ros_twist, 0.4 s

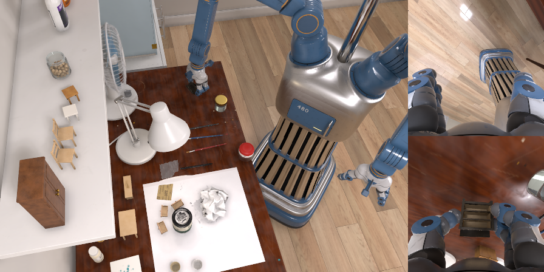R 256 -502 71, 6 -3 -100, 33 94 0, 44, tips 0 -33 115, 15 31 117, -15 35 117. L 405 271 212, 0 0 -100, 0 -100 0, 115, tips 0 72 116, 15 -71 117, -15 -71 117. Camera 1139 86 1292, -47 -28 -84, -55 83 3

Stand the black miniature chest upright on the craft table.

right_twist: {linear: {x: -0.009, y: 0.006, z: -0.004}, angular: {x: -0.10, y: -0.36, z: 0.09}}
right_gripper: {position: 0.029}
right_thumb: {thumb_x: 0.000, thumb_y: 0.000, thumb_z: 0.000}
right_index: {index_x: 0.000, index_y: 0.000, index_z: 0.000}
right_middle: {middle_x: 0.000, middle_y: 0.000, middle_z: 0.000}
left_twist: {linear: {x: 0.000, y: 0.000, z: 0.000}, angular: {x: 0.00, y: 0.00, z: 0.00}}
left_gripper: {position: 0.115}
left_thumb: {thumb_x: 0.000, thumb_y: 0.000, thumb_z: 0.000}
left_index: {index_x: 0.000, index_y: 0.000, index_z: 0.000}
left_middle: {middle_x: 0.000, middle_y: 0.000, middle_z: 0.000}
